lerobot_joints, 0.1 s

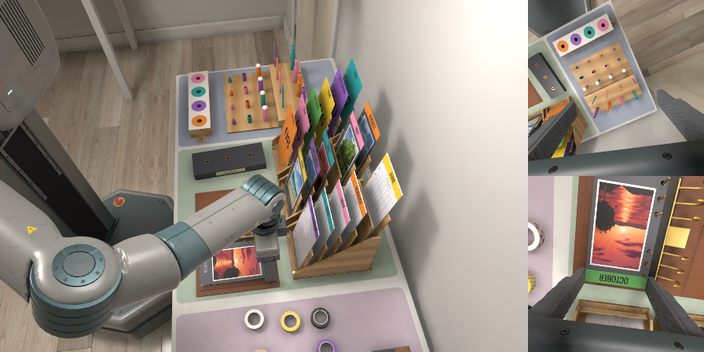R joints 79 28 -108 84 81 -66 43, 643 -162 24, 1 0 -100, -29 96 0, 94. L joints 115 68 -94 111 -74 104 -135, 503 420 420, 0 0 -100, 0 100 0, 128. Torso joints 777. Camera 745 -536 909, -14 55 -82, 98 18 -5
{"right_j1.pos": 78.6, "right_j2.pos": 27.9, "right_j3.pos": -107.8, "right_j4.pos": 84.3, "right_j5.pos": 80.9, "right_j6.pos": -65.6, "right_j7.pos": 43.1, "right_grip.pos": 74, "left_j1.pos": 115.0, "left_j2.pos": 67.9, "left_j3.pos": -94.5, "left_j4.pos": 111.0, "left_j5.pos": -74.4, "left_j6.pos": 103.9, "left_j7.pos": -135.4, "left_grip.pos": 100, "t1.pos": 777.4}

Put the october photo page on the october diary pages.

{"right_j1.pos": 78.7, "right_j2.pos": 27.9, "right_j3.pos": -107.8, "right_j4.pos": 84.2, "right_j5.pos": 81.0, "right_j6.pos": -65.7, "right_j7.pos": 43.0, "right_grip.pos": 86, "left_j1.pos": 115.0, "left_j2.pos": 67.9, "left_j3.pos": -94.5, "left_j4.pos": 110.9, "left_j5.pos": -74.4, "left_j6.pos": 103.9, "left_j7.pos": -135.4, "left_grip.pos": 100, "t1.pos": 777.4}
